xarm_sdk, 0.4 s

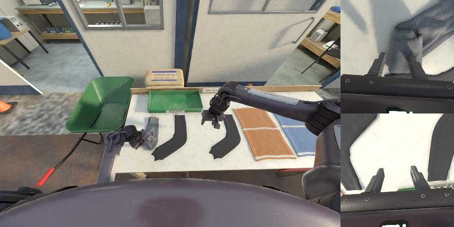R 493 -237 958, 9 0 -100, 4 100 0, 55. L 404 160 863, 16 -16 -97, 70 -67 22, 48. Base. Head 0 54. Camera 128 -1 1576, 58 0 -81, 0 -100 0
right.set_servo_cartesian([493.5, -237.2, 958.4, 179.9, 4.9, 178.0])
right.set_gripper_position(427)
left.set_servo_cartesian([403.7, 160.3, 863.2, 167.2, 0.3, 46.2])
left.set_gripper_position(374)
base.move(0.0, 0.0, 0.0)
head.move(-0.1, 54.3)

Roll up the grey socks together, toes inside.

right.set_servo_cartesian([493.5, -237.2, 958.3, 179.9, 4.9, 178.0])
left.set_servo_cartesian([405.2, 158.7, 841.0, 166.8, 0.1, 45.7])
base.move(0.0, 0.1, 0.0)
